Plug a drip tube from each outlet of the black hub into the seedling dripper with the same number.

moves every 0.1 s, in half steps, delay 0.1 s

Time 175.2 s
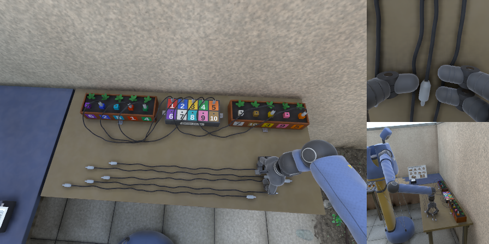C565 R594724289500600500496500600022t500477658i515522660m485521659e620601191

Rm500500501
hold
Rt500505501i500496501m500496501
hold
Ri500495500m500495500
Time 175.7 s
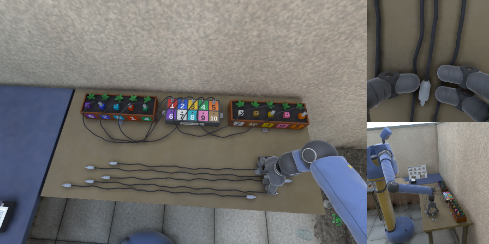C565 R594724289500600500496500600018t500479659i515520660m485520660e620601190

Rt500503500i500495500m500495500
R498500496499500498500t500503500i500495500m500495500
Rt500503500i500495500m500495500
Rt500504500i500495500m500495500
Rt500504500i500495500m500495500
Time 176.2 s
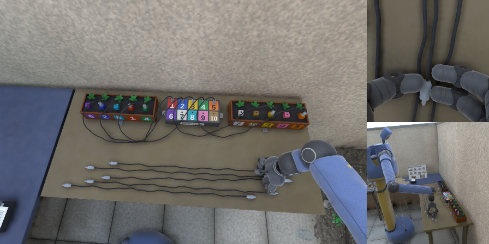C565 R594724289501600500496500600007t500484659i515513660m485514660e620601191

Rt500499500i500495500m500501500
Ri500495500m500500499
Ri500494499
Ri500494500
Ri500495500
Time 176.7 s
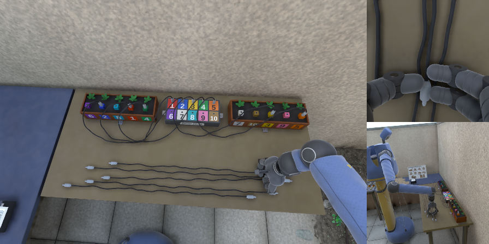C565 R594724289501600500496500600004t500483659i515507660m485513659e620601191

Rt500505498i500497498m500497499
Rt500510495i500494495m500493497
Rt500515492i500491493m500489495
hold
hold
